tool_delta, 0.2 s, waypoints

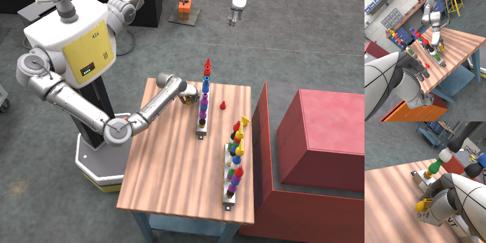R 29 1158 896, 0 100 1, 96 0 29, 24, tips 15 31 134, 26 71 135, 7 72 135, -11 44 65. L 255 899 1206, 0 100 0, 29 0 96, 42, tips 14 -21 134, 26 -80 135, 6 -80 135, -11 -43 71. Base. Camera 1196, 0 83 55, 100 0 0

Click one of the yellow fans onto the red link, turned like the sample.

R501500456500499514485t501513496i499493498m500494498r500501498 L500500500500500500499t500501500r500500500 B500500500
